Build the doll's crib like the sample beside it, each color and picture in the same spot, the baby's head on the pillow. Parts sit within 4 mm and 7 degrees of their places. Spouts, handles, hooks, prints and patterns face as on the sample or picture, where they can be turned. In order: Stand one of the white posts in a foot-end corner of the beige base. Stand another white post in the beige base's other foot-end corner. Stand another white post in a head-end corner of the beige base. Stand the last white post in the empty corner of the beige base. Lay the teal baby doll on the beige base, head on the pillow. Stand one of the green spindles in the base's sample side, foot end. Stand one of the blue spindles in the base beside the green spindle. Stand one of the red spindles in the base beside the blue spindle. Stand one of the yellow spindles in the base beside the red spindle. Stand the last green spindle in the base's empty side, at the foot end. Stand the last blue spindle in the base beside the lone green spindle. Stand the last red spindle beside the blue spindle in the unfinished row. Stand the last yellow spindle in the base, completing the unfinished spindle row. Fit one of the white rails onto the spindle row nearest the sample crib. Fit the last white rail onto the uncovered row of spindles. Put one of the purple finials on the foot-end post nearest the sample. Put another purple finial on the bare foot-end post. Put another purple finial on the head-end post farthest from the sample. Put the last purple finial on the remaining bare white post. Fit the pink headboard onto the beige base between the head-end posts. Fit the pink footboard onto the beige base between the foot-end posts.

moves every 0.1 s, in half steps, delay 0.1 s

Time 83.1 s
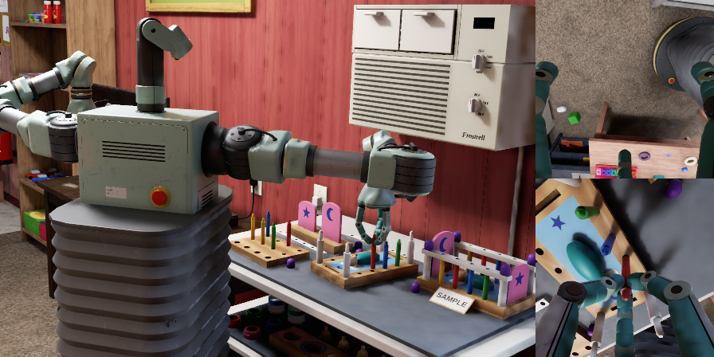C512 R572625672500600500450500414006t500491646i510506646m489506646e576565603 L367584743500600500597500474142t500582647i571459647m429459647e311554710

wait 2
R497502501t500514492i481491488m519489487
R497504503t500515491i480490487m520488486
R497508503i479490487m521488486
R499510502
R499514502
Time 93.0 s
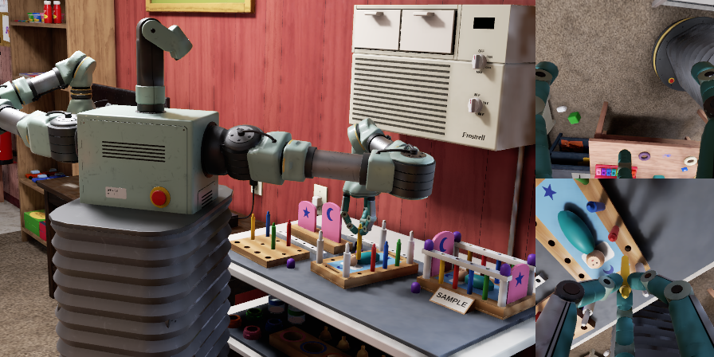C512 R562618667500600500449500414006t500489646i510506646m491505646e575566600 L366584743500600500597500474142t500582647i571459647m429459647e311554710

Re497514492
hold
hold
hold
hold
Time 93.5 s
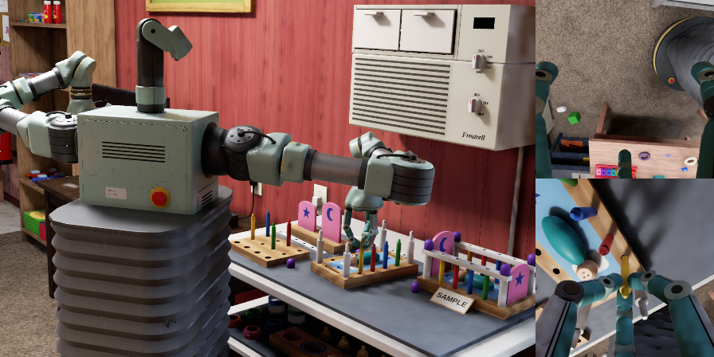C512 R563625666500600500450500414006t500489646i510506646m491505646e574569598 L366584743500600500597500474142t500582647i571459647m429459647e311554710

hold
R499502502
R498502504
Ri485493492m514491491
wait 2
Rt500513493i483492489m517490488
R497502501t500515492i480490487m520489486
R496504500t500516491i480490486m521488485
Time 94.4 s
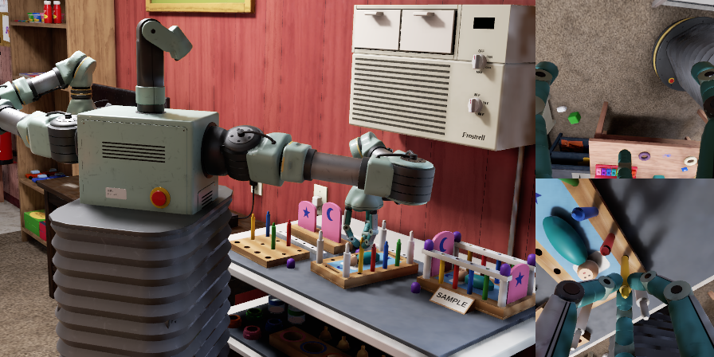C512 R563625666500600500450500414006t500489646i510506646m491505646e575569598 L367584743500600500597500474142t500582647i571459647m429459647e311554710

R496508500
R496512500i480489486
R497516501
R497516501
R497518501
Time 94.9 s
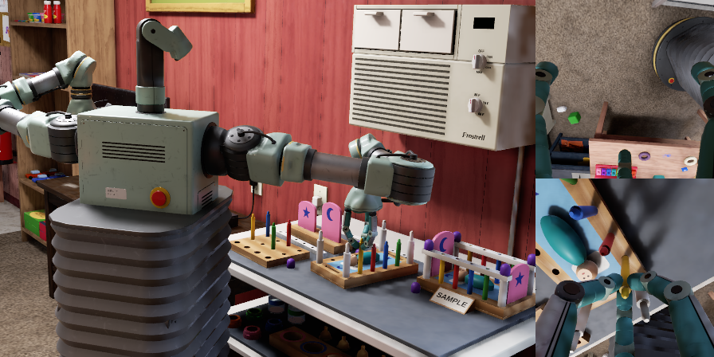C512 R562626666500600500450500414006t500489646i510506646m491505646e575569598 L367584743500600500597500474142t500582647i571459647m429459647e311554710

R498518499
R498518499
R500518500
R500520500
R500520500
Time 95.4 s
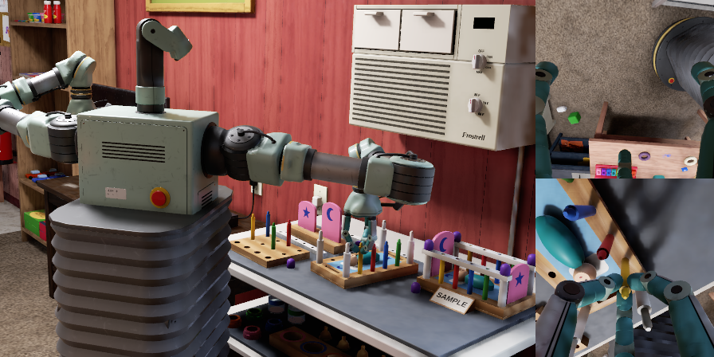C512 R562629666500600500450500414006t500489646i510506646m491505646e575569598 L366584743500600500597500474142t500582647i571459647m429459647e311554710

R498520499e500496496
R498516499e500494496
R498512499
hold
R499502502
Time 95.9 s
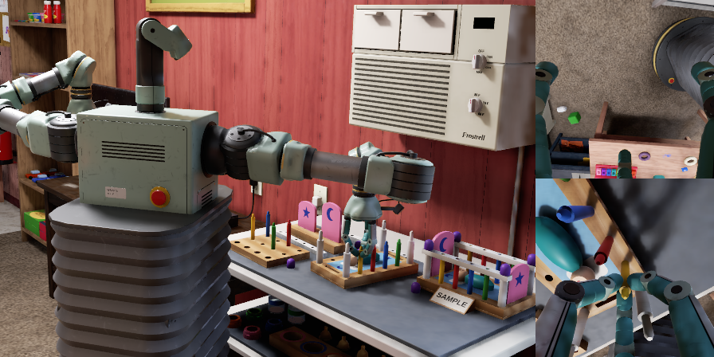C512 R562631666500600500450500414005t500489646i510506645m491505646e575568598 L366584743500600500597500474142t500582647i571459647m429459647e311554710

R499502502500500500500
hold
hold
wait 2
R497500501t500514492i482490488m519490487
R499498502t500506497i492496496m509495495
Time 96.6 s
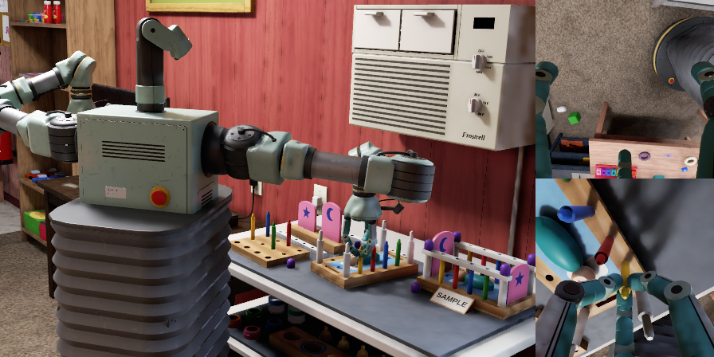C512 R562631666500600500450500414006t500489646i510506646m491505646e575568598 L366584743500600500597500474142t500582647i571459647m429459647e311554710

Rt500499500i501500500m499500500
R499492502t500498500i501501500m499501500
R497470501t500497500i502501500m498501500
R497446503t500497499i503502499m497501499
R487430510t500496500i504502500m495503500
R474428522
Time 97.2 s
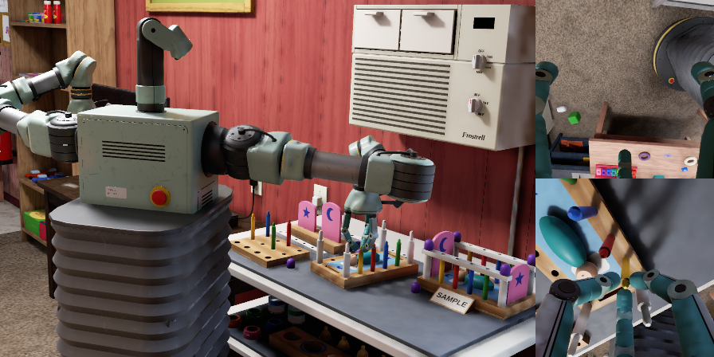C512 R562626667500600500450500414013t500485646i513508646m488506646e575567598 L367584743500600500597500474142t500582647i571459647m429459647e311554710

R450438542t500497501i502501501
R428448565
R407464583
R394476595
R385486600e505426656
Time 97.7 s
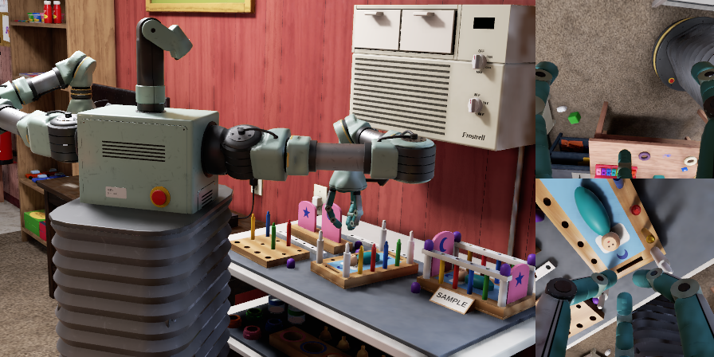C512 R551615677501600500450500414021t500482647i516509647m484509647e578560611 L366584743500600500597500474142t500582647i571459647m429459647e311554710

R382494603e493430664
R382500603
R382504603
R382510603
R383516601
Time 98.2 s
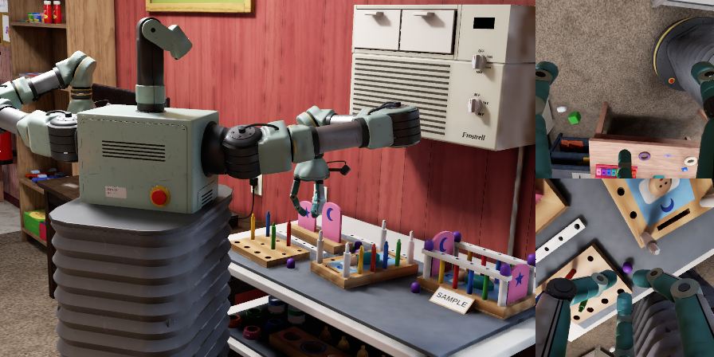C512 R529613697501600499450500414021t500482647i516509647m484509647e576547644 L367584743500600500597500474142t500582647i571459647m429459647e311554710

R390526595
R400538586e439506628
R421554567
R444568546
R468576526
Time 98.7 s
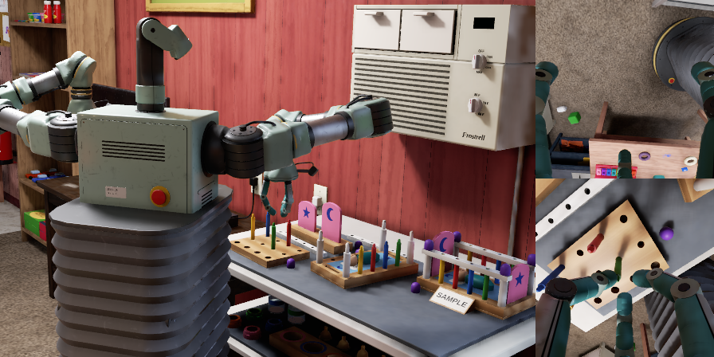C512 R510620714500600499450500414021t500482647i516509647m484509647e565546672 L366584744500600500597500474142t500582647i571459647m429459647e311554710

R485576511
R492556503
hold
R498514499
hold
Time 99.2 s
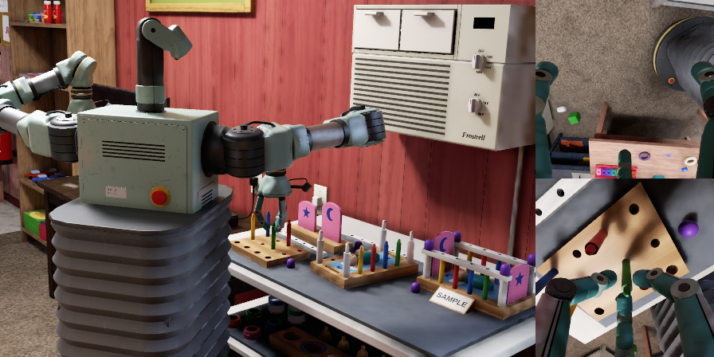C512 R507631717500600500450500414021t500482647i516509647m484509647e562554679 L367584743500600500597500474142t500582647i571459647m429459647e311554710

hold
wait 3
R497500497
hold
hold
hold
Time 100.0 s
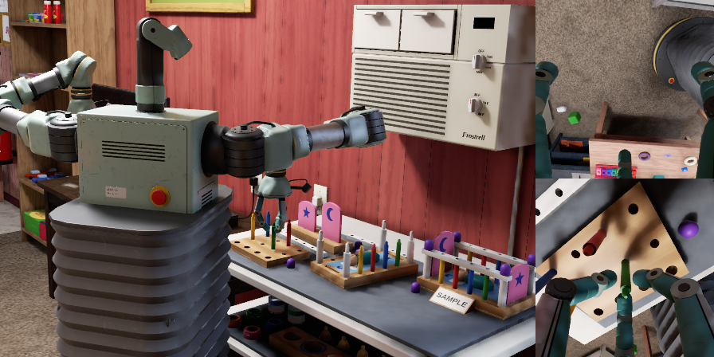C512 R507631716500600500450500414021t500482647i516509647m484509647e562554678 L367584743500600500597500474142t500582647i571459647m429459647e311554710

R498504499t500504500i497498500m504498500
Rt500505500i496498500m505497500
Rt500505500i496497500
Rt500505500i496497500m505497500
Rt500505500i496497500m505497500
R498502499t500503500i497499500m503498500
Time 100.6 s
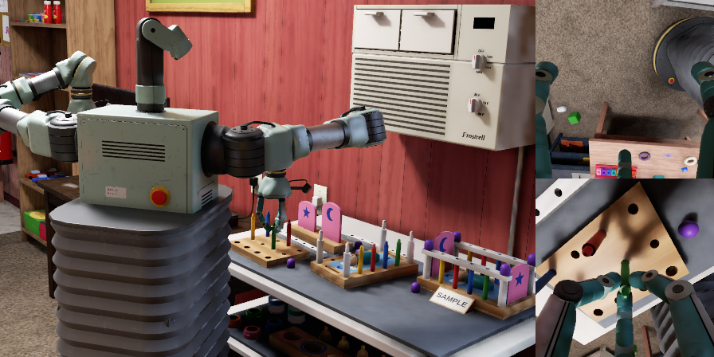C512 R507631716500600500450500414010t500488647i512507647m489506647e562554678 L367584743500600500597500474142t500582647i571459647m429459647e311554710

Rt500504497i494497496m506497496
R498500499t500508495i488493493m512493492
R501482498t500512493i485491490m516491489
R505460498t500511494
R526446495m515492491
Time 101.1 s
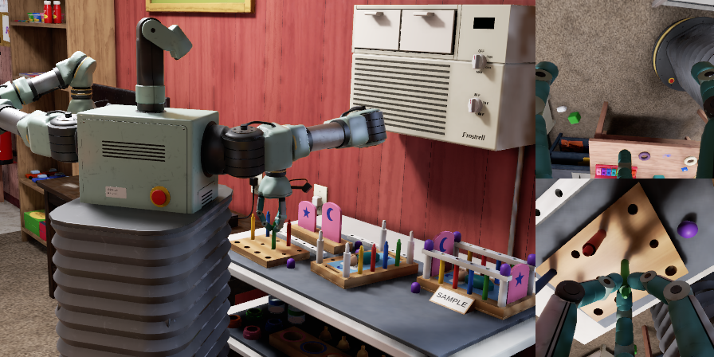C512 R507630716500600500450500414006t500489646i510506646m490505646e562554678 L367584744500600500597500474142t500582647i571459647m429459647e311554710

R553444492
R590452487
R619462484
R639474482
R647482480 L498502499
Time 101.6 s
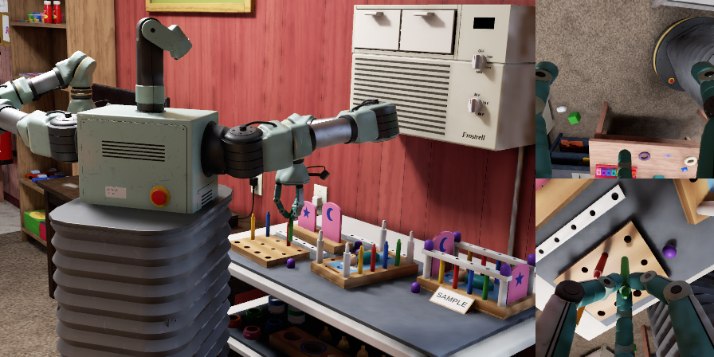C512 R519621715500600500450500414006t500489646i510506646m490505646e568548667 L367584743500600500597500474142t500582647i571459647m429459647e311554710

R651488480e536494396
R651490480
R652496478
R650500477
R645510479
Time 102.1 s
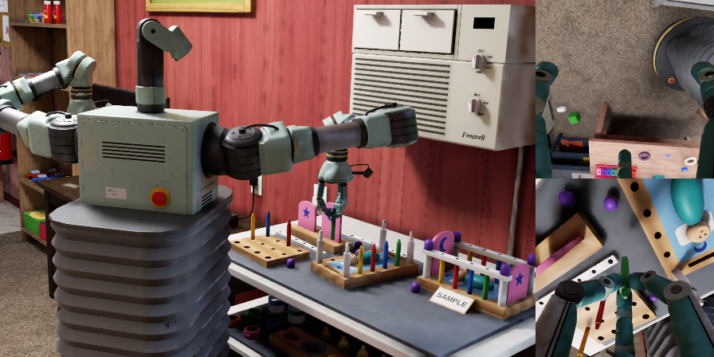C512 R552618711499600500450500414006t500489646i510506646m490505646e575548648 L367584743500600500597500474142t500582647i571459647m429459647e311554710

R631520480
R601532485
R567542491
R535536495
hold
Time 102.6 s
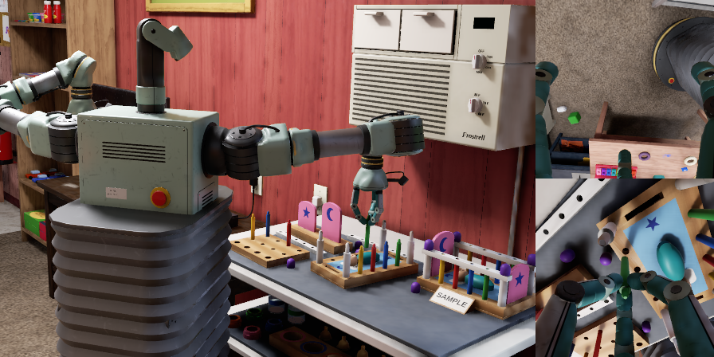C512 R573623708499600500450500414006t500489646i510506646m490505646e577552639 L367584743500600500597500474142t500582647i571459647m429459647e311554710

hold
hold
hold
Rt500513493i484490489m517491489
R498502499t500515491i481488486m520490486
R498504499i480488486m521489485
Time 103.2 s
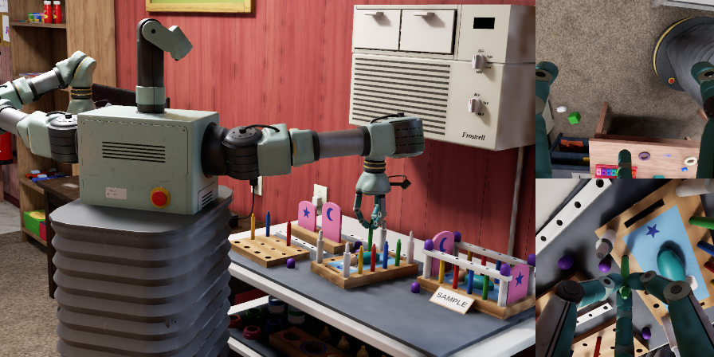C512 R575625707500600500450500414006t500489646i510506646m490505646e578553639 L367584743500600500597500474142t500582647i571459647m429459647e311554710

R498508499
R498512499m521489486
R498516499
R498516499
R496518498
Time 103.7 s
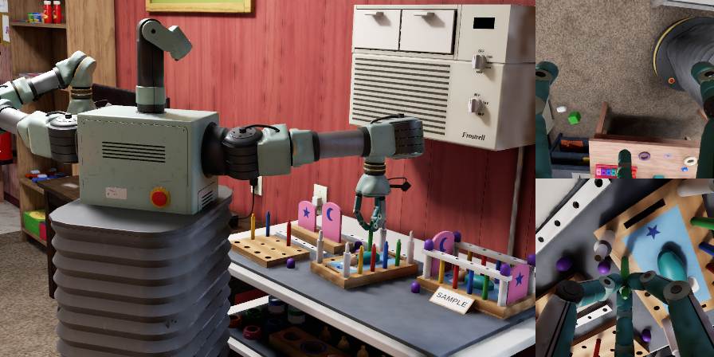C512 R575627707500600500450500414006t500489646i510505646m491505646e578553639 L367584743500600500597500474142t500582647i571459647m429459647e311554710

R496518498
R496518498
R498518499
R498518499
R498518499
